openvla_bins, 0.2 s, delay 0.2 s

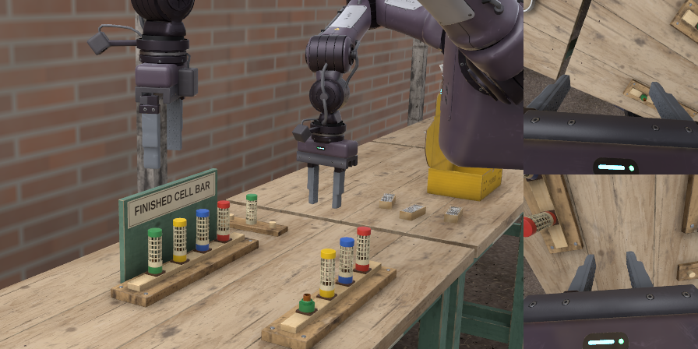R 124 49 1546, -2 97 23, -82 -15 55, 42. L -135 -34 1082, -2 97 24, 13 -23 96, 110. Base. Camera 549, 2 -97 -24

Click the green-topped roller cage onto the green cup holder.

108 124 162 128 128 128 97 128 128 128 128 128 128 255 128 128 128
